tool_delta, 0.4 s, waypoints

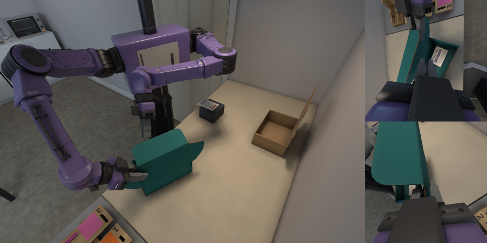R -180 548 330, 64 67 38, 48 3 -88, 23. L -167 472 450, -1 83 -56, -56 46 69, 8. Base. Camera 725, -4 68 74, 100 6 0

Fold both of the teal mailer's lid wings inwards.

R501501501500500500503 L399498467480506498507 B500500500
